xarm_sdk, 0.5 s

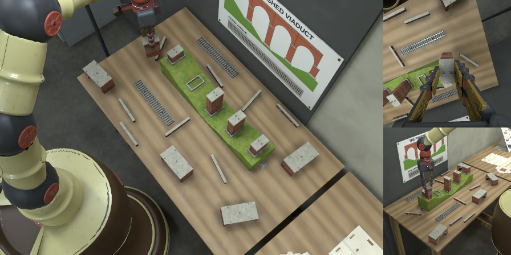R 571 271 242, 0 0 -100, 37 93 0, 31. Base. Camera 223 -429 1298, 22 31 -93, 78 -63 -3
arm.set_servo_cartesian([571.3, 271.0, 242.3, 179.9, -0.1, 158.2])
arm.set_gripper_position(197)
base.move(0.0, 0.0, 0.0)

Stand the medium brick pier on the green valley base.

arm.set_servo_cartesian([616.3, 173.6, 237.8, 180.2, -0.2, 171.5])
arm.set_gripper_position(139)
base.move(0.0, 0.2, 0.0)
